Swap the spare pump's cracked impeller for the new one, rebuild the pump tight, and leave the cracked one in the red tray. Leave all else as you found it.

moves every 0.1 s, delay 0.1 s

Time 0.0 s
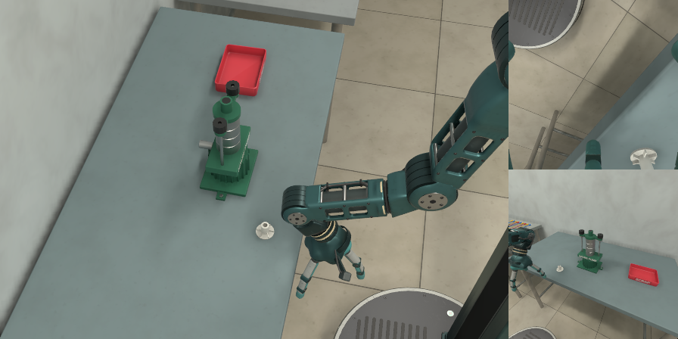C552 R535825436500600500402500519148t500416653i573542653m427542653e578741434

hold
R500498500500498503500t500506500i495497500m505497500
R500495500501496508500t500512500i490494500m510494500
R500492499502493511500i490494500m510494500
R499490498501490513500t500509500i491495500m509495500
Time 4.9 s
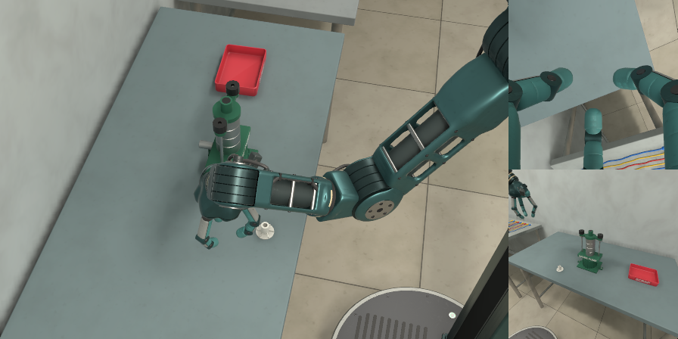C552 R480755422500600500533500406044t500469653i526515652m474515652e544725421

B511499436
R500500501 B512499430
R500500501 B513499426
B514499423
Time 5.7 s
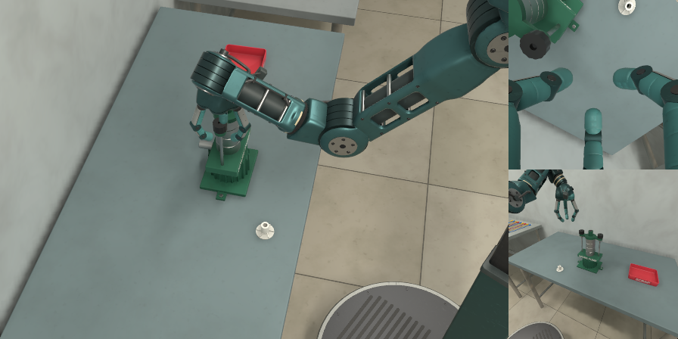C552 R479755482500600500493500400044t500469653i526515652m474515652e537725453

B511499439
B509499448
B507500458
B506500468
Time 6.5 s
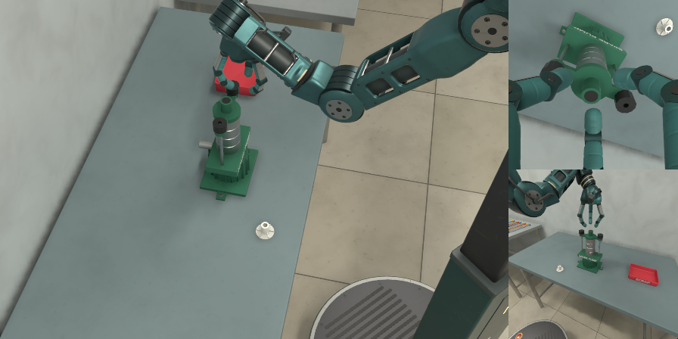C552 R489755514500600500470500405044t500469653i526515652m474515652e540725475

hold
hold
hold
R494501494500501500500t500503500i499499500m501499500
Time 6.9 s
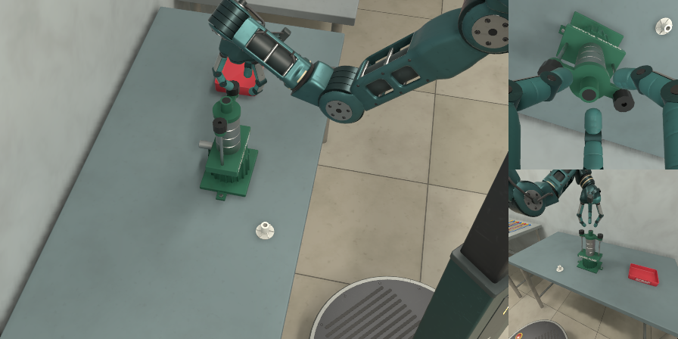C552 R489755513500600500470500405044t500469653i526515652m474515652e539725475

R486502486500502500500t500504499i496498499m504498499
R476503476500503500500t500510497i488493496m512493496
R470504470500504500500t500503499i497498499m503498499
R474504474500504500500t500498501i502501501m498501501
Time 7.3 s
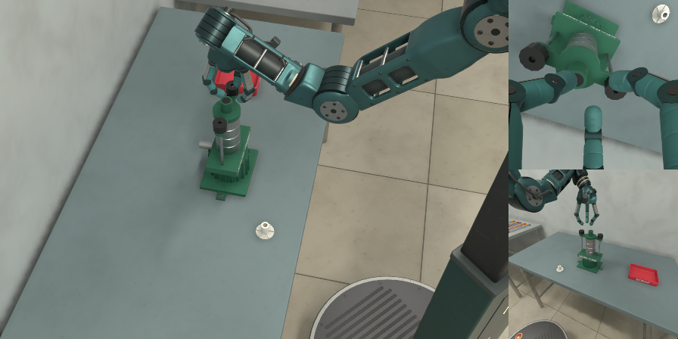C552 R480756504501600500466500406028t500477651i519511650m481511650e533721471

R482503482500503500500
R492501491
hold
hold
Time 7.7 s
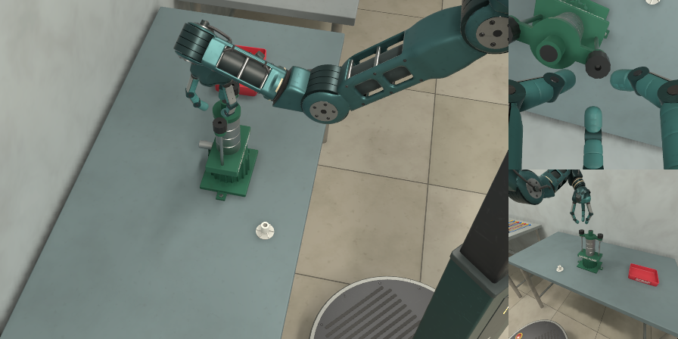C552 R475757499501600500464501407039t500472653i524514652m476514652e530718469

hold
R500505500500503500500
R500511499500507500500
R501517498500511500500
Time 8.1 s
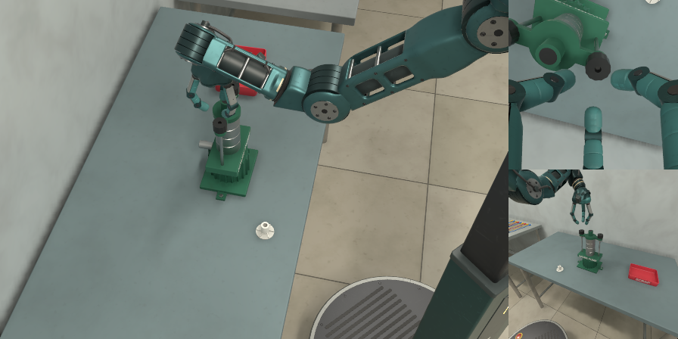C552 R475759499501600500459500409039t500472653i524514652m476514652e530718469

R502521497500513500500
R502523497500512501500
R501522498500509501500
R501517499500505500500
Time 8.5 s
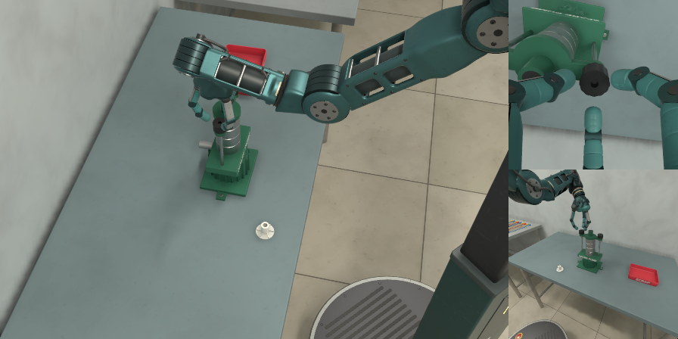C552 R476769498500600500444500417039t500472653i524514652m476514652e530718469

R500511500
R499506500
R500502500
hold
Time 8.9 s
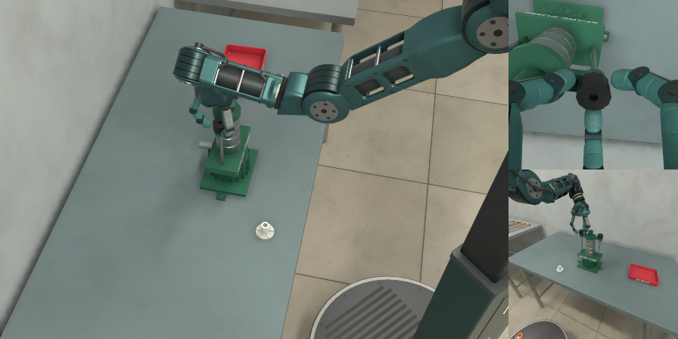C552 R476772498500600500443500418039t500472653i524514652m476514652e530718469

Rt500503500i498499500m502499500
Rt500509500i493496500m507496500
Rt500504499i497498499m503498499
Rt500513494i483490492m517490492
Rt500503499i497498499m503498499
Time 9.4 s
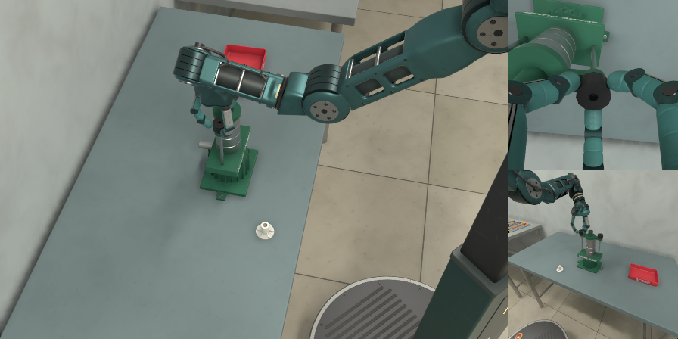C552 R476772498500600500443500418030t500477652i520512652m480512652e530718469

Rt500515494i483490491m518490491
Rt500526487i470483480m530482480
Rt500532480i463478470m537478470
R500500500t500531481
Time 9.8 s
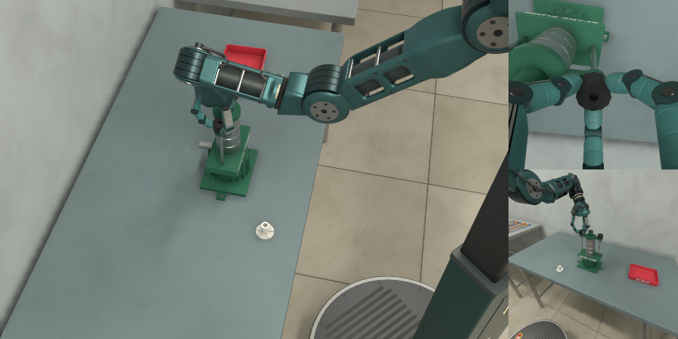C552 R476772498500600500443500418025t500480652i518511651m482511651e530718469

Ri464479471m536479471
hold
hold
R500499500500491500500
R500499500500480500500
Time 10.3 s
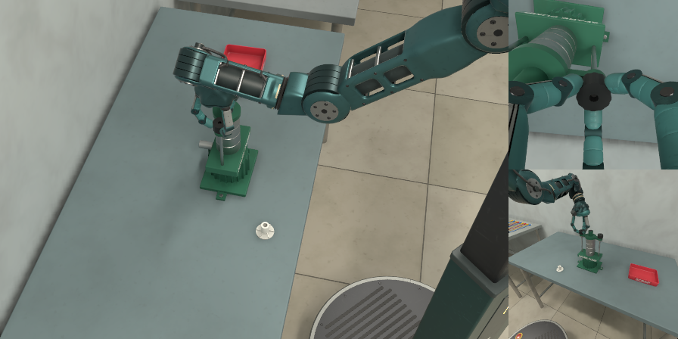C552 R476772498500600500444500417024t500480651i518510651m482510651e530718469

R500500500500469500500
R500500500500461500500
R500500500500457500500
R500500500500456500500
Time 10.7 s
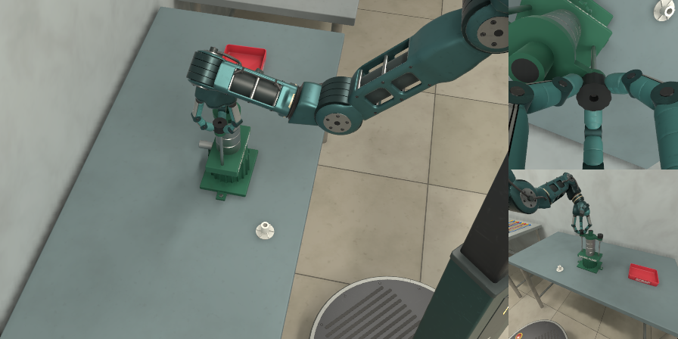C552 R476772498500600500499500400024t500480651i518510651m482510651e539726466

R501500500500456500500
R501500500500456500500
R501500500500456500500
R501500500500457500500t500523487i471483480m529483480
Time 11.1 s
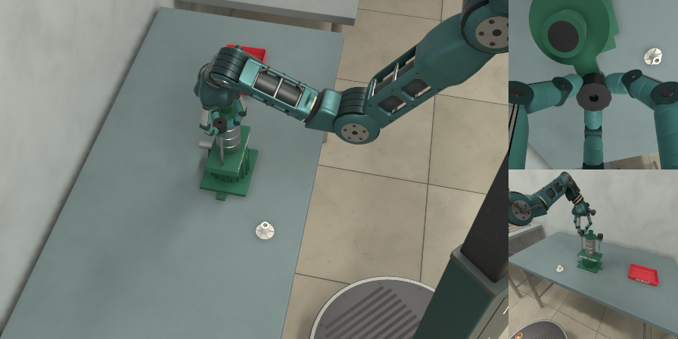C552 R476772498500600500561500421024t500480651i518510651m482510651e548732467

R501500500500465500500t500508496i489494495m511494495
R501500500500477500500t500499500i500500501m500500501
R501500500500498500500t500499500i501501500m499501500
R501500500499519500500t500499500i501501500m499501500
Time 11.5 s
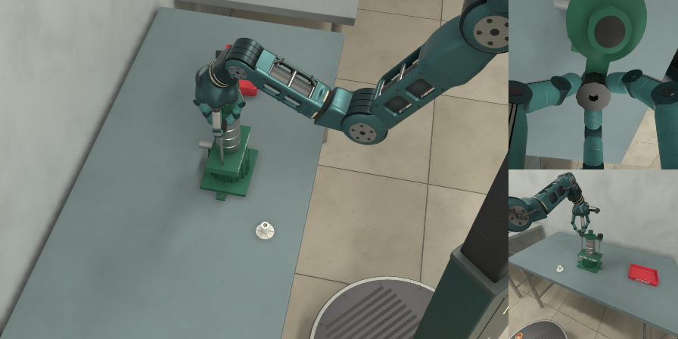C552 R476772498500600501583500444029t500478652i519511652m480511652e551733468

R500501500499538500500t500499499i502501499m499501499
R500501500500550499500t500495500i505503500m495503500
R500500500501554499500t500492500i507504500m493504500
R500499500501555500500t500492501i505503501
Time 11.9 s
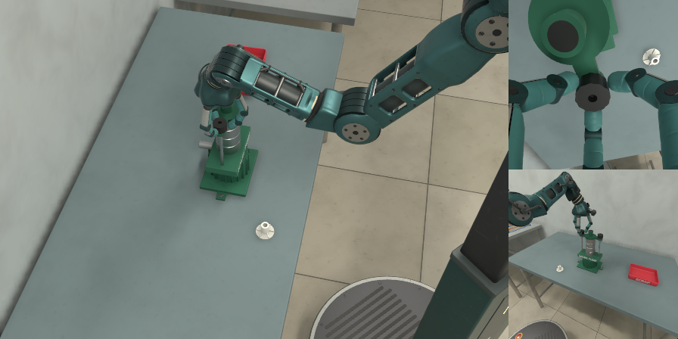C552 R476772498501600500530500405038t500473652i524514652m476514652e544729466

R499499500500556500500t500496501m497502501
R499500500500554500500t500502501i499499501m502499501
R501501501500544500500t500508500i493496500m507496500
R501500502500529500500t500511500i490494500m510494500
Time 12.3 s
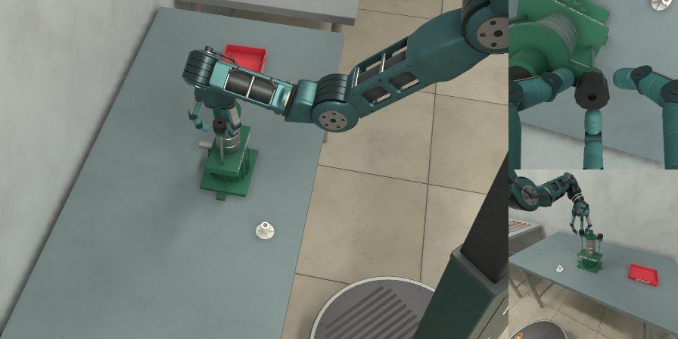C552 R476772498500600500456500410040t500472653i525514653m475514653e533721468

R500499501500505500500t500504498i495497498m505497498
R500499500500482500500t500513494i483490491m517490491
R500500499500462500500t500522488i471483481m528484481
R500499499500450500500t500524487i469482479m530483479
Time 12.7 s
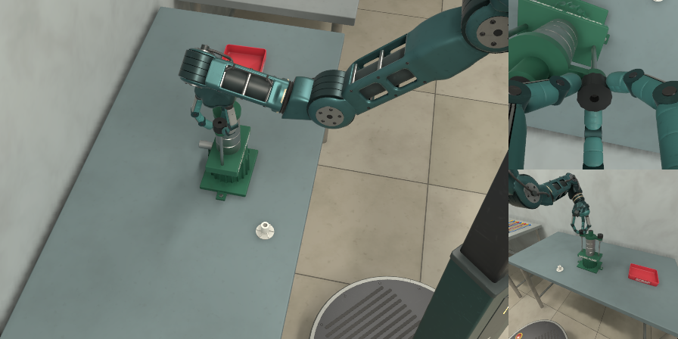C552 R476772498500600500473500404026t500480651i519511651m481511651e535723467

R500499499500445500500m530483480
R501499499500444500500t500526485i467481475m533481476
R501499499500444501500t500528483i464479471m536479472
R501499499500446501500t500521489i471483481m529483481
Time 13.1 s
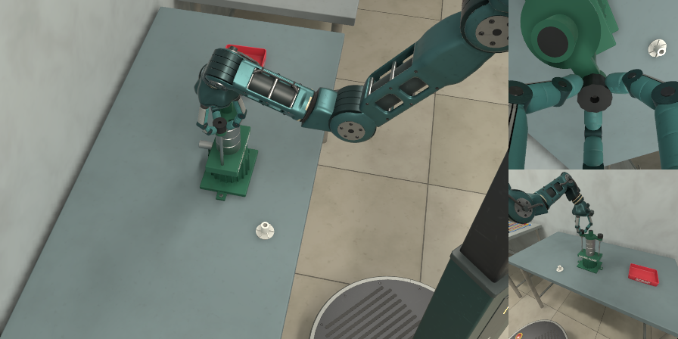C552 R476772498501600500552500415025t500481650i519511651m481511651e546731467

R501498499500456501500t500507497i489494495m511494495
R502498499500470501500t500499500i501500500m499500500
R502499500500494500500t500498500m499501500
R501499500500518500500t500499500i501501500m499501500
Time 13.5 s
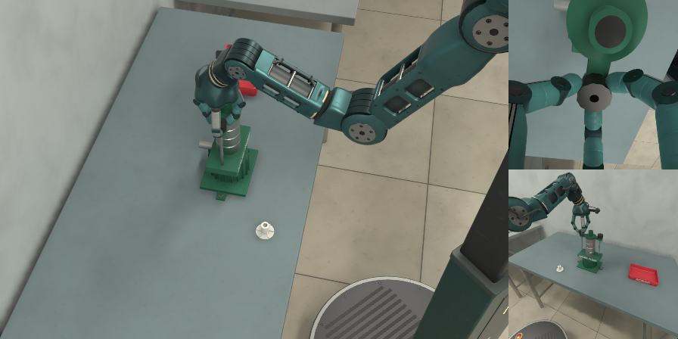C552 R476772498500600501584500446029t500478651i520511652m480512652e551733468

R501500499499537500500t500499500i502501500m499501500
R500500499499549500500t500495500i505503500m497502500
R500500500500555500500t500493500m496502500
R499500500501556500500t500493501i504503501m496502501
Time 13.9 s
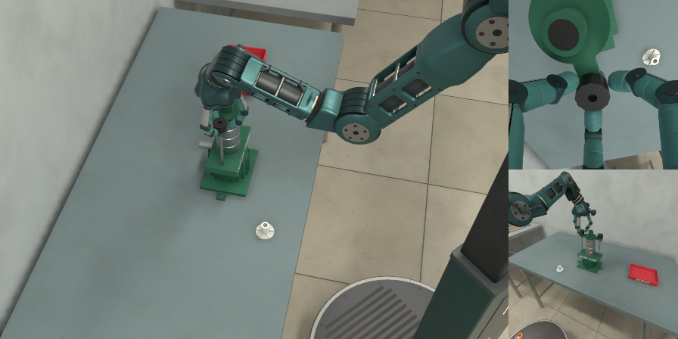C552 R476772498500600499530499405037t500473651i524514652m477514652e544730466

R499500500500555500500t500496501
R499499500500553500500t500501501i499499501m501499501
R501500501500544499500t500507501i493496500m507496500
R501500501500530499500t500511501i490494500m510494500
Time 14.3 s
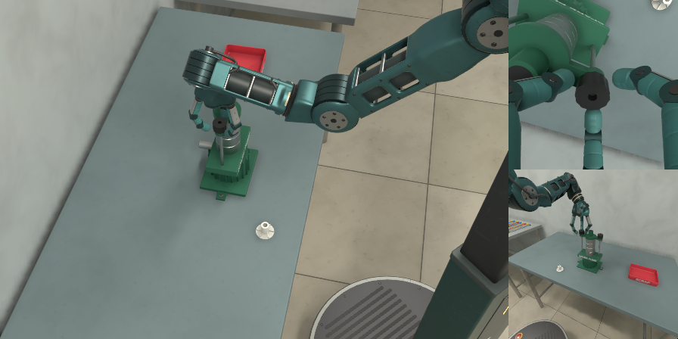C552 R476772498500600500456500410038t500472652i524514653m476514653e532721468

R500500501500505500500t500504499i494496498m506496498
R500500500500482500500t500513493i482490490m518490490
R500500499500462500500t500523486i469482478m531482478
R500499500499450500500t500529483i463479471m536479471
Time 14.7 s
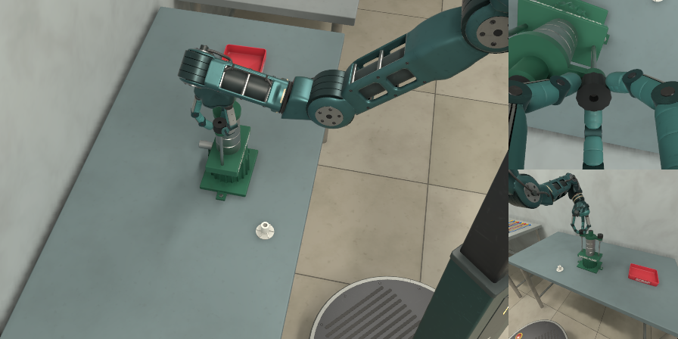C552 R476772498501600500473500404026t500479651i519511651m482511651e535723467

R501498500499445500500t500528483i464479471m536479471
R501498500500444501500
R501498500500445501500
R501498500500447501500t500521488i471483480m529484480
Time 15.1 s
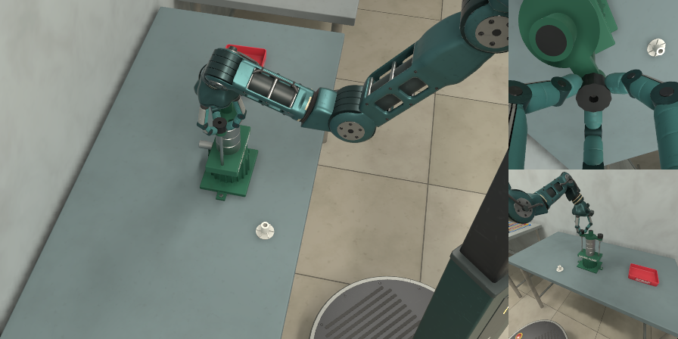C552 R476772498501600500544499410024t500480651i518510651m482510651e544730466

R501498500500456501500t500508497i489494495m511494495
R501498501500469502500t500499500i501500500m500500501
R501498501500494501500t500499500m499501500
R501499500500518500500t500498500i501501500
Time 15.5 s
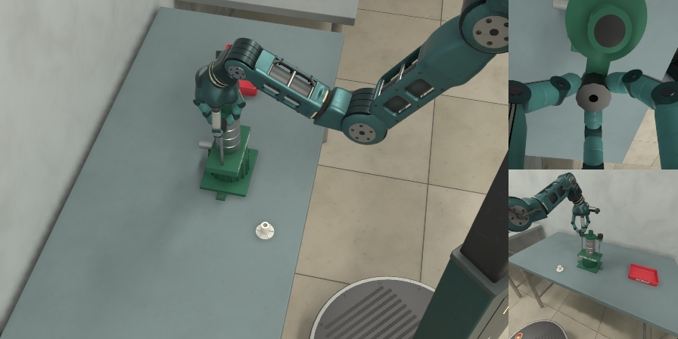C552 R476772498500600500583500444029t500477651i520511652m480512652e550733468

R500500500500537500500i501501500m499501499
R500500500500549500500t500495500i505503500m496503499
R500499500500555500500t500493500i506503500m494504500
R499499500500556500500t500493501
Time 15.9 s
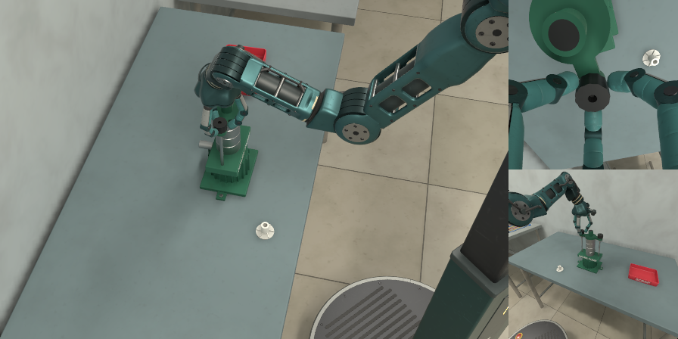C552 R476772498500600500540500408035t500474651i522513652m478513651e546731466

R499500500500555500500t500497501m497502501
R499500500500553500500t500501501i498499501m501499501
R500500501500544499500t500506501i493496501m507496501
R501500501500530499500t500511500i490494500m510494500
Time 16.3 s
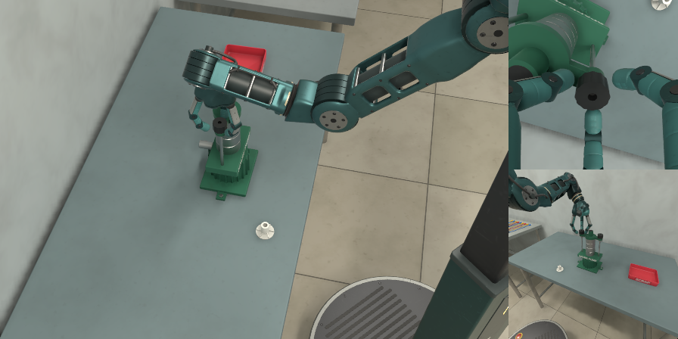C552 R476772498500600500462500407042t500471652i525514652m474515653e535723467

R501500501500505500500t500504499i495497498m506497498
R500500500500482500500t500514494i483490491m518490491
R500500499500463500500t500523487i470483479m530483479
R500499500500450501500t500530482i463478470m537479471
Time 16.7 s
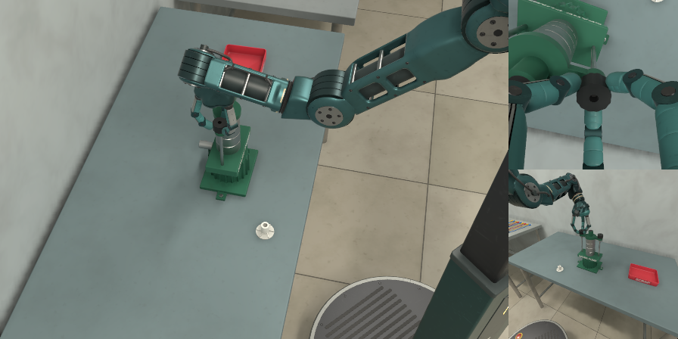C552 R476772498501600500464500407027t500479651i519511652m481511652e532721468

R500499500500445501500t500526485i467481475m533481475
R501498500500445500500t500528483i464479471m535480472
R501498500500444500500
R501498500500446501500t500522488i472484480m528484480
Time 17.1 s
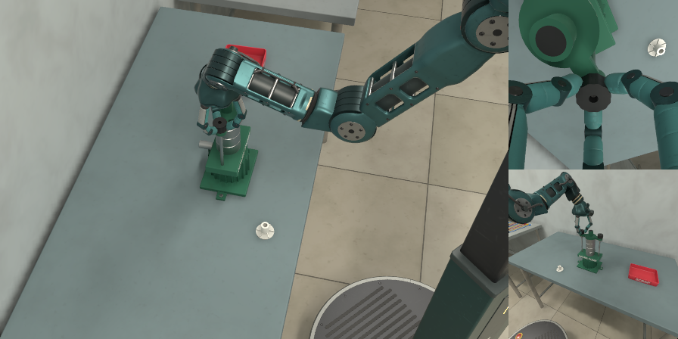C552 R476772498501600500553499415025t500480651i518510651m482511651e546731467

R501498500500456501500t500508497i489494495m511494495
R501498500500469501500t500499500i501500500m500500501
R501498500500483501500t500499500m499501500
Rt500498500i501501500m499501500
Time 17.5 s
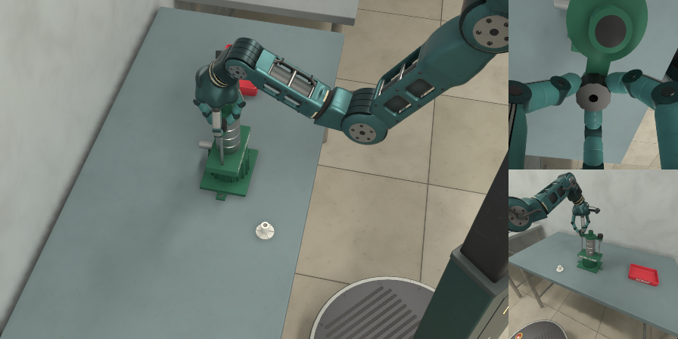C552 R476772498500600500587501450029t500477651i520511652m480512652e551733468

Rt500498499i501501499m499501499
R500500500t500495500i505503500m496503500
Rt500494501i506503500m494503500
Ri505503501
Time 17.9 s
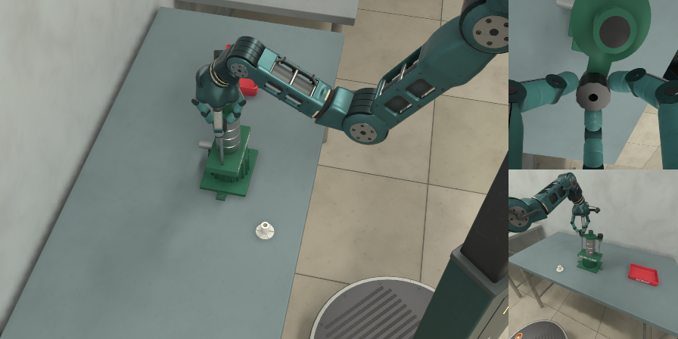C552 R476772498499600500587501450035t500474651i522513652m478513652e551733468

Rt500497501
R500500500500508499500
R500500500500520499500t500499500
R500500500500534500500
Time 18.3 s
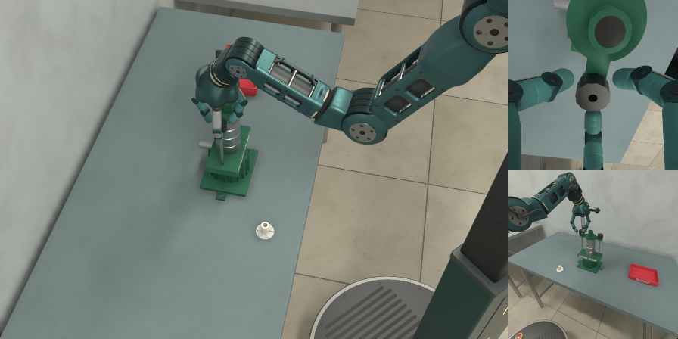C552 R476772498500600500582500443044t500470652i526515652m474515652e551733468

R500500499500547500500t500499500
R500500499500553500500
R499499500500555500500
R499499500500555500500
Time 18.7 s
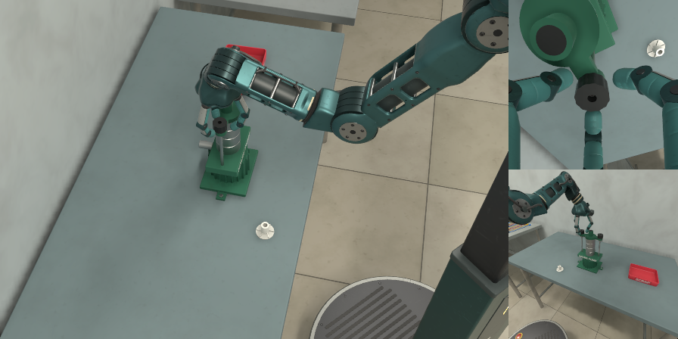C552 R476772498500600499516499401044t500469652i526515652m473515652e542728466

R499499500500555500500t500501500i499500500
R499500501500547499500t500506500i495497500m505497500
R500500502500535499500t500511500i490494500m510494500
R500499501500513500500t500511500
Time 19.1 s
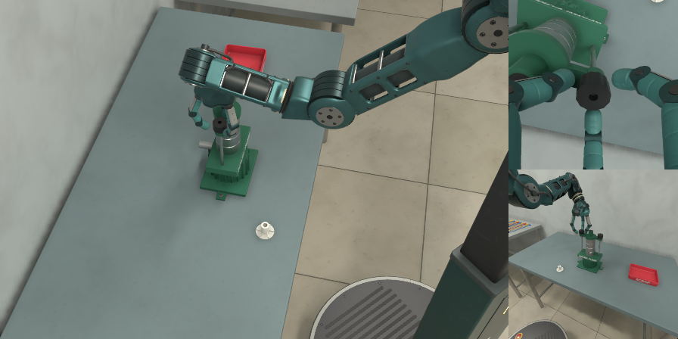C552 R476772498500600500449500414035t500475652i522513652m477513652e531719468

R500499500500489500500t500503499i496498498m504498498
R500500499500467500500t500506497i489494494m509495495
R500501499500453500500t500511494i483490490m515492491
R500499500500446501500t500513493i482489490m516491491
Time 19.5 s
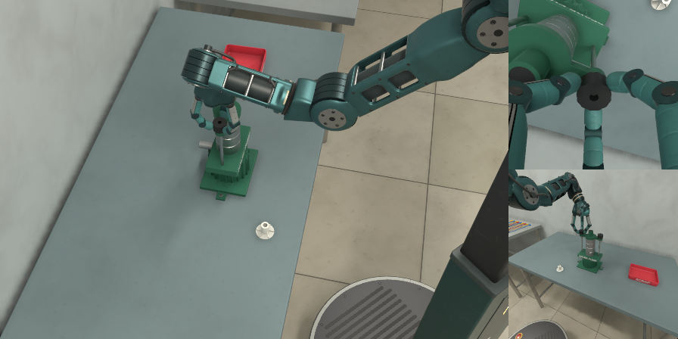C552 R476772498501600500487500401027t500479652i519511652m481511651e537725467

R501499500500445501500t500515492i481489489m517490490
R501499500500445500500t500516492i478487487m519489489
R501499500500445500500t500515493i480488489m518490490
R501498500500453501500t500507497i491495496m508495496
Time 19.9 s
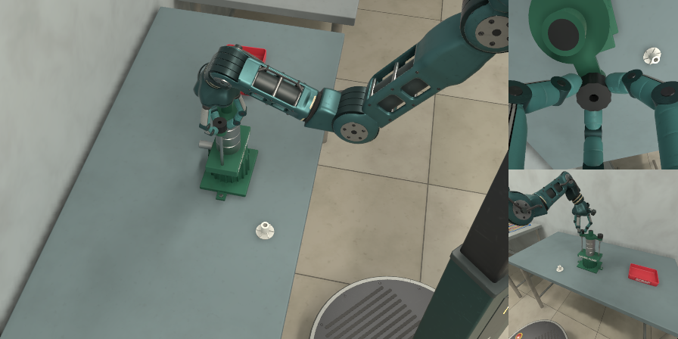C552 R476772498501600500564499423026t500479651i519511651m482511651e548732467

R501498501500465501500t500499500i501500500m499500500
R501499501500487501500t500499500
R501499501500511500500t500498500i502501500m499501500
R501499500500532500500t500498500i502501500m499501500
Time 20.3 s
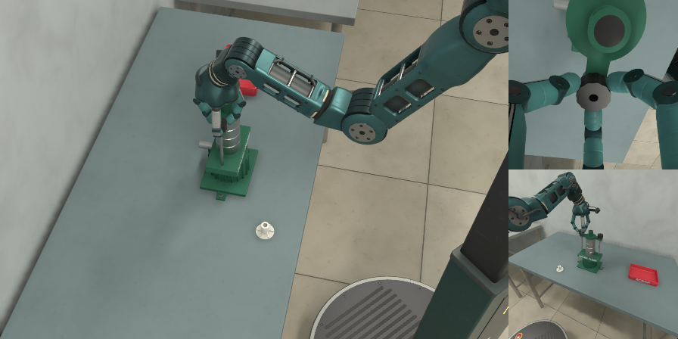C552 R476772498500600500579500439030t500477651i520512652m479512651e550733468

R500500499500547500500t500496500i504502500m498501500
R500501500500554500500t500494500i505503500m495503500
R499500500500555499500t500494501m495503501
R499500500500555499500t500496501i503502501
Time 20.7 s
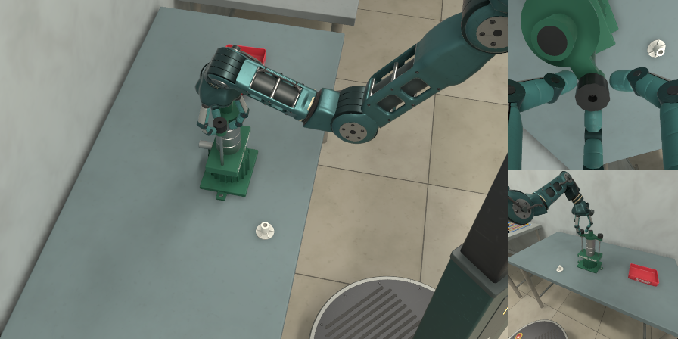C552 R476772498500600500516500401040t500471652i524514652m475514652e542728466

R499500500500555500500t500499501i501500501m499500501
R499499500500547500500t500506500i495497500m505497500
R501500501500535500500t500511500i490494500m510494500
R501500501500513500500t500503499i496498499m504498499
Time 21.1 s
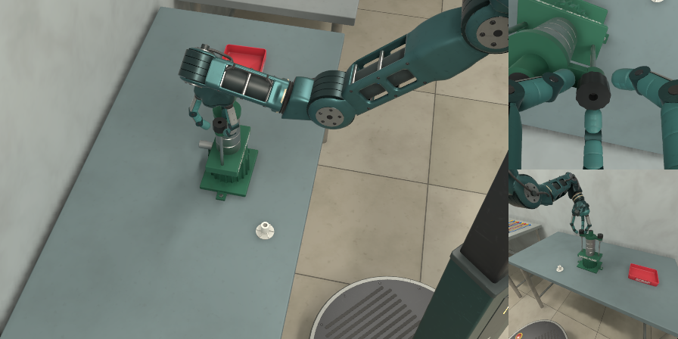C552 R476772498500600500449500414034t500475652i522513652m478513652e531720468

R500500500500489500500t500500501i499500500m501500500
R500500500500467500500t500503499i495497498m505497498
R500500500500453500500t500512496i486492494m514492494
R500499500500446500500t500518492i478487488m521488489
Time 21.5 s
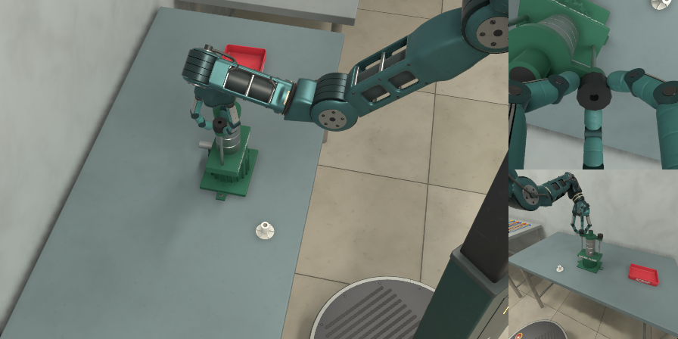C552 R476772498500600500487500401027t500478652i519511652m481511652e537725467

R501499500500445500500t500519491i476486486m523486487
R501499500500445501500
R501499500500445501500t500516492i479488488m521488488
R501499500500453501500t500507497i490494496m510494496
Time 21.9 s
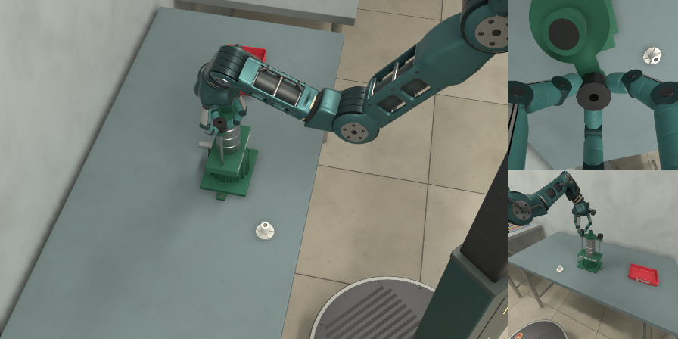C552 R476772498501600500564499423025t500479652i518511652m482510652e548732467

R501499501500465501500t500499500i501500500m499500500
R500499501500487500500t500499500
R500499501500511500500t500498500i502501500m499501500
R501500500500532500500t500498500i502501500m499501500
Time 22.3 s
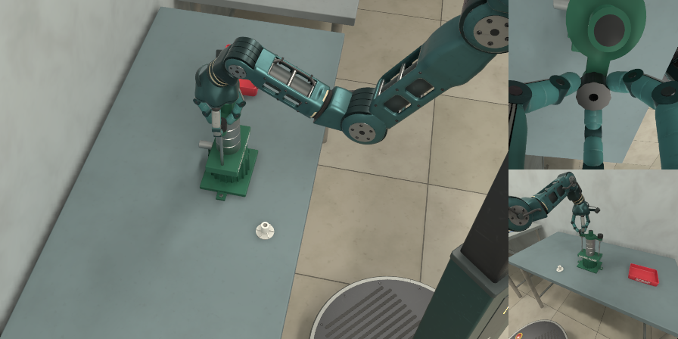C552 R476771498500600500579500439030t500477652i520512652m479512652e550733468

R501500500500547500500t500496500i503502500m498501500
R500500500500554500500t500493500i505503500m494503499
R499500500500555500500i505503500
R499500500500555500500m496502500
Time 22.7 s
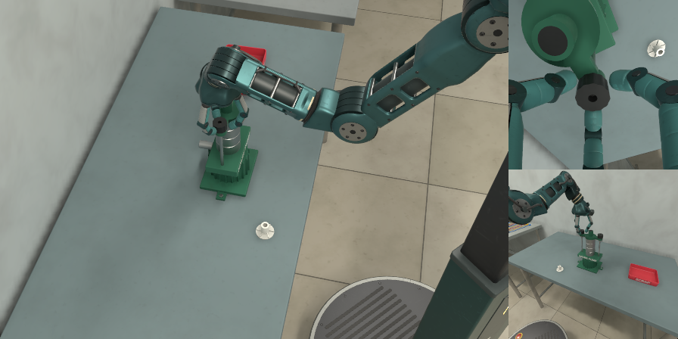C552 R476772498500600500526500403039t500472652i524514652m476514652e545730466

R499500500500555499500t500501500i499500500m500500501
R499500500500547499500t500507500i493496500m506497501
R500500501500535500500t500511500i490494500m510494500
R500499501500513500500t500501500i498499499m502499499
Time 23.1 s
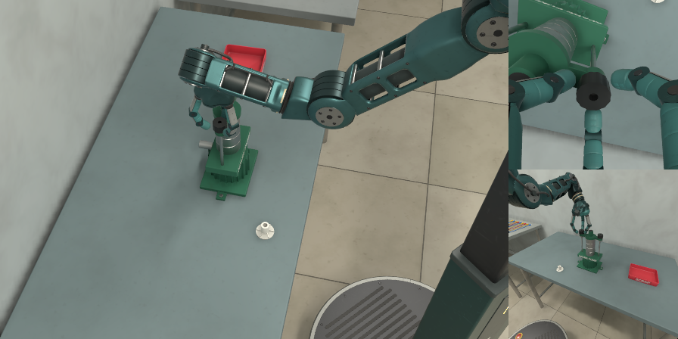C552 R476772498500600500454500411036t500474652i523513652m476514653e533721468

R500499500500489500500t500506498i492495496m509495496
R500500499500467500500t500510495i484491491m515492492
R501500499500453500500t500516493i479488489m520489490
R501500500500446500500t500514494i481489490m517490491
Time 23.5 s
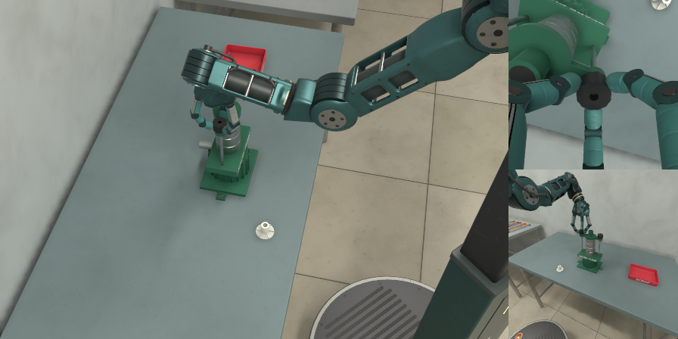C552 R476772498500600500487500401026t500479651i519511651m482510651e537725467

R501499501500445500500t500515493i480488489m519489489
R501499500500445501500t500516492i478487487m521488488
R501500501500445501500t500514493i480489489m519489489
R501499501500452501500t500507497i491495496m509495496
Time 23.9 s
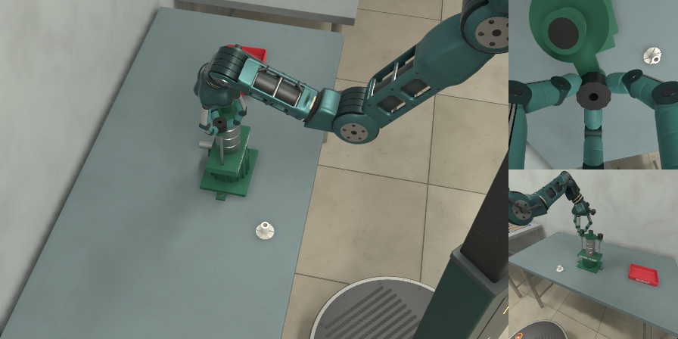C552 R476772498501600500556500417025t500479651i519511651m482510651e545731466

R501499501500464501500t500499500i501500500m500500501
R500499501500487501500t500499500m499501500
R500500501500511500500t500498500i501501500m499501500
R501500501499532500500t500498500i502501500m499501499
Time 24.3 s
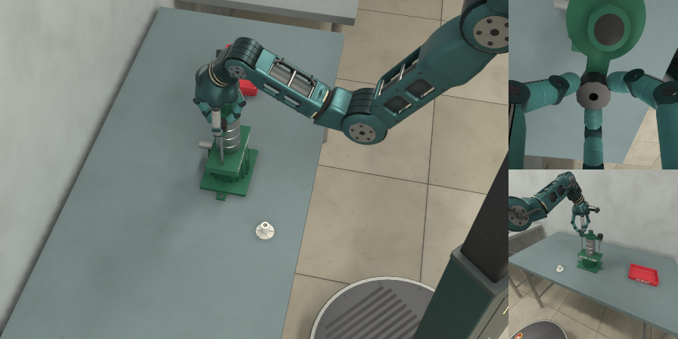C552 R476771498500600501582500442029t500477651i520512652m480512652e550733468

R500500500499547500500t500496500i503502500m498501499
R499500500500554500500t500494500i505503500m495503500
R499500500501555500500t500495501m494503501
R499500500500555500500i503502501
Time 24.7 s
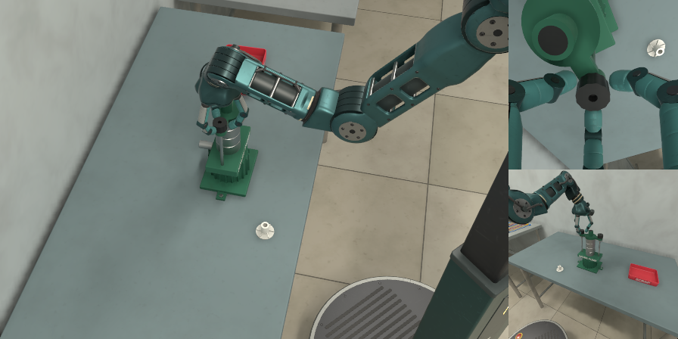C552 R476772498500600500516500401040t500471652i524514652m476514651e542728466

R499500500500555500500i501500501m499501501
R500499500500547499500t500506501i495497501m506497501
R501500501500535499500t500511500i490494500m510494500
R500500501500513500500t500508500i493496500m508496500
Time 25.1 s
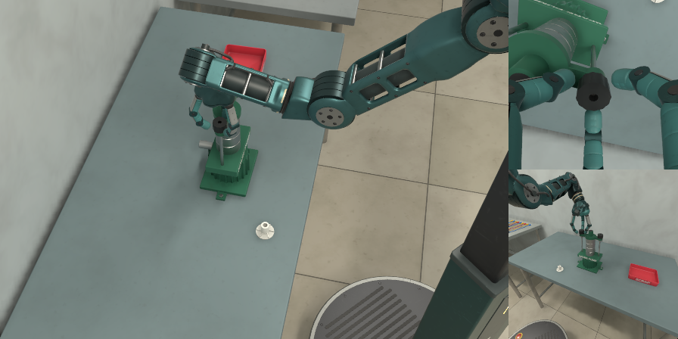C552 R476771498500600500449500414034t500475653i522512653m478513653e531719468

R500500500500489500500t500507498i491495497m508495497
R499499499500467500500t500511495i483490491m515491492
R500500499500452500500t500516491i477487486m522488487
R500500500500446501500t500516491i477487486m521488487
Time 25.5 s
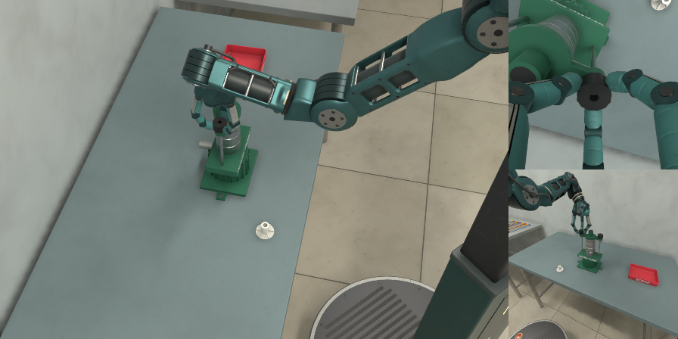C552 R476772498501600500477500403027t500479652i519511653m481511652e534722467

R500499500500445501500t500517491i477487486m522487487
R500499500500445500500
R501499500500445500500t500515493i479488488m520489489
R501498500500453501500t500507497i490494495m509495495
